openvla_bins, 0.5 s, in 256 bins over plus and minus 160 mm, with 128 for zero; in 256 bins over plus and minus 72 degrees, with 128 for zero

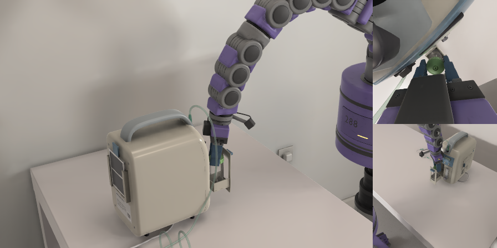R 85 101 1609, -11 90 43, -1 -43 90, 44. Base. Camera 1708, -3 -90 -43

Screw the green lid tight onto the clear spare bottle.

129 129 126 126 77 103 159 128 128 128
